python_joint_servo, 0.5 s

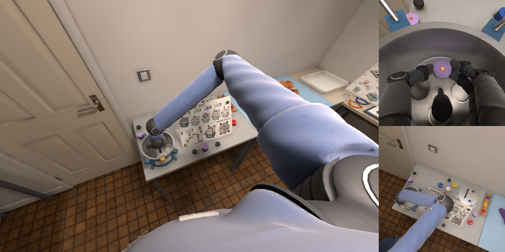R joints 83 16 -126 107 -50 -48 -101, 711 11 59, 52 5 -85, 9 -100 0, 33, tips 0 -28 176, 15 27 177, -15 27 178. Torso joints 879. Base. Head -19 50. Camera 131 -29 910, 60 -21 -77, -33 -95 0
arm.servo_j([1.453, 0.281, -2.191, 1.864, -0.867, -0.840, -1.763])
arm.gripper.move(0.033)
arm.move_thumb(0.000, -0.028, 0.176)
arm.move_index(0.015, 0.027, 0.177)
arm.move_middle(-0.015, 0.027, 0.178)
torso.move(0.879)
base.move(0.000, 0.000, 0.000)
head.move(-0.331, 0.878)

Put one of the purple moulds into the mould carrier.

arm.servo_j([1.449, 0.282, -2.194, 1.859, -0.857, -0.840, -1.773])
arm.gripper.move(0.018)
arm.move_thumb(0.000, -0.013, 0.171)
arm.move_index(0.015, 0.015, 0.174)
arm.move_middle(-0.015, 0.014, 0.174)
head.move(-0.330, 0.878)
